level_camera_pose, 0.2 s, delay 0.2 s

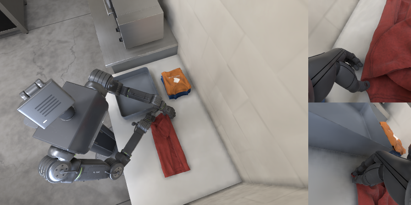R -98 1195 375, 1 100 0, 31 0 95, 0, tips 12 31 106, 19 42 106, 2 42 106, -10 38 102, -24 40 92. L 43 1191 403, -3 100 1, -94 -3 33, 37, tips 13 -15 104, 18 -64 105, 4 -64 105, -11 -64 102, -23 -66 91. Base. Camera 1208, -5 92 40, 100 5 0
R475799344501600500531500595000t500500500i500500500m500500500r500500500l500500500 L511798351497600501406497533037t500500500i500500500m500500500r500500500l500500500 B500500500

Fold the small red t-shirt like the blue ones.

R475799344500600500531500595000t503530487i496485493m502492496 L511800351497600501406497533037i500499501m499500500
